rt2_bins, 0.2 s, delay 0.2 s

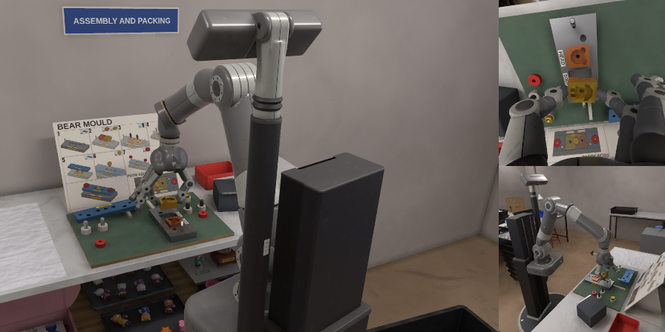R 580 -73 95, 1 3 -100, 37 93 3, 45, tips 0 -35 176, 30 95 176, 0 33 177, -30 103 173. Base. Camera -639 730 812, 67 -63 -38, -66 -75 6

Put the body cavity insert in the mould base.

0 127 129 125 128 128 133 204 128 128 128 128 128 128 128 128 128 128 128 128 128 128 128
